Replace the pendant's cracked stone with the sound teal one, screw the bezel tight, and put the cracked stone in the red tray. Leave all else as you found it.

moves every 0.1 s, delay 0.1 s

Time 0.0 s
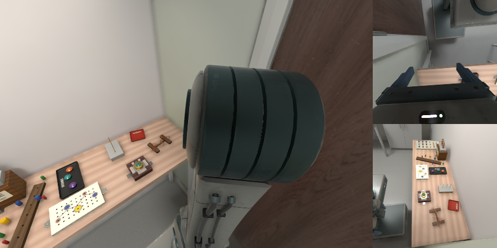C540 R516621354500600500423500436110e513523276 E461540

hold
E510502
E535505
E569510
E599515
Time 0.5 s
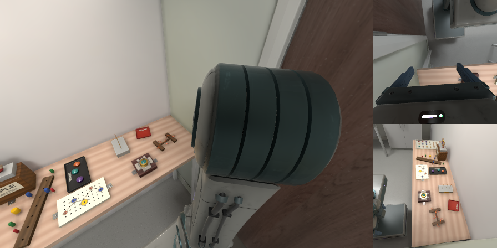C541 R531621352500600500416500446110e519523275 E468541

E615517
E612517
E590513
E555508
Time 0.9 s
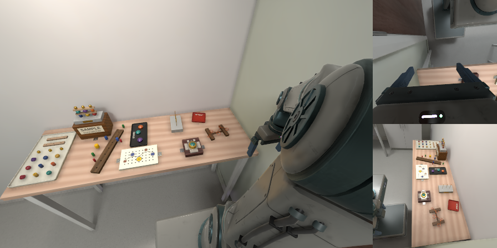C546 R587619323500600500400500493110e539521261 E497545

hold
hold
hold
hold
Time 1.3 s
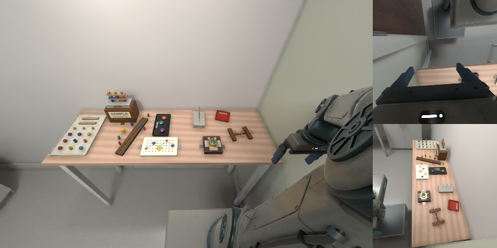C546 R592619318500600500400500499110e541521259 E500546

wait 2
R498501502500502500460
R494503506500506500460
R486507514500513499461
R479512521500521499500
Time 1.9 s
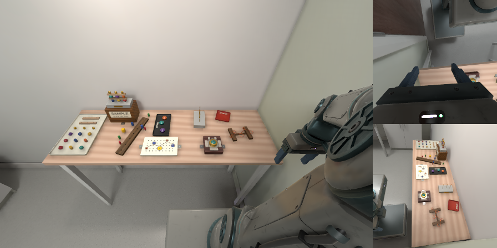C546 R589621321500600500400500509060e541521260 E500546

R473516527500530500500
R469519532501538501500
R467520534501544500500
R466521534500548500500
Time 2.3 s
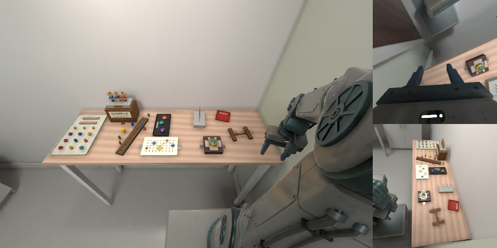C546 R578627331500600500414500551060e542521269 E500546

R466521534501550501500
R467521534501550501500
R467521533501550500500
R466522534501551500500
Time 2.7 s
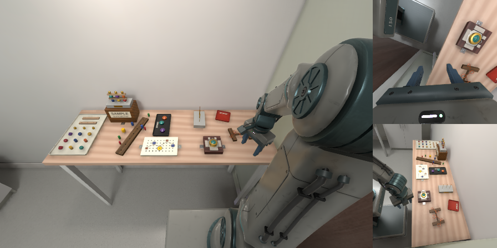C546 R562638348500600500479501598060e542523283 E500546

R466522534501551500500
R467522533501550501500
R468521532501550501500
R469520531500550500500
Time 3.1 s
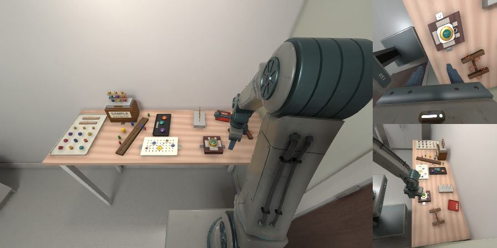C546 R549646360500600500543500590060e538528299 E500546

R473518527500547500500
R478515522501542500500
R486510515501534500500
R491506509501526500500
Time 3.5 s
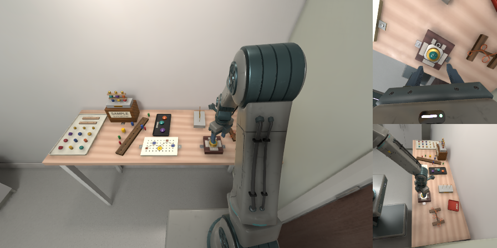C546 R538653371500600500590500544060e530533310 E500546

R496502504501516500500
R499500501500509500500
hold
hold
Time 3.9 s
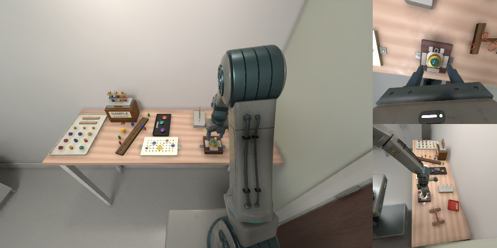C546 R537654373500600500597500523060e528534311 E500546

hold
R500504500500501500500
R500508500500502500500
R500515501500504500500
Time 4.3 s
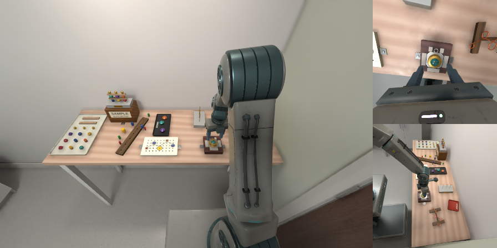C546 R537655373500600500597500522060e528535312 E500546

R500521501500505500500
R500522501500505500500
R500518501501504500500
R500510500501503500500
